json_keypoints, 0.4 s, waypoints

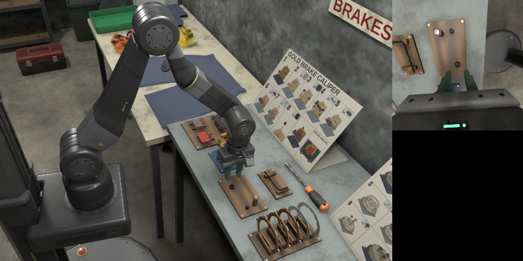R 522 -46 72, 0 1 -100, -98 -17 0, 31. Base. Camera 196 -799 970, 19 73 -66, 97 -23 2
{"arm": {"points": [522.2, -46.7, 191.9, 546.7, -41.6, 71.8, 496.6, -50.4, 72.0]}, "base": [0.0, 0.0, 0.000]}

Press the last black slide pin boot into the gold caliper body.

{"arm": {"points": [521.8, -47.6, 165.6, 546.7, -42.9, 45.6, 496.6, -51.8, 45.7]}}
